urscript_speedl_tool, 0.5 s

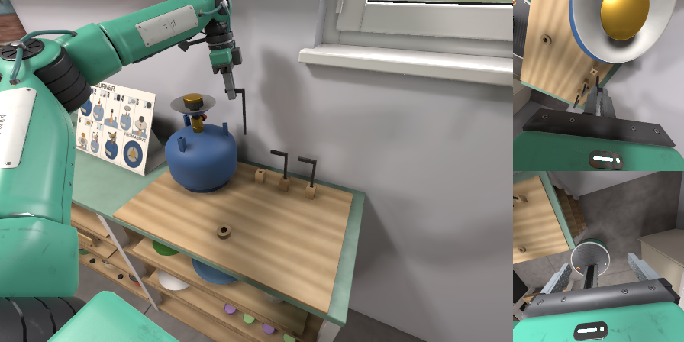R 391 134 193, 0 100 0, 88 0 -48, 110. L -70 247 668, 15 99 -1, 4 0 100, 8. Base. Head 29 38. Camera 569, 0 62 79, 100 0 0

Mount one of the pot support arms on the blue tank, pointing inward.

speedl(in_tool([0.000, -0.001, 0.000, 0.00, 0.00, 0.00]), a=5) # right
rq_move(0) # right
speedl(in_tool([0.055, 0.012, -0.097, -0.06, 0.01, -0.31]), a=5) # left
rq_move(254) # left
set_base([0.000, 0.000, 0.000])
set_head([0.00, 0.00])
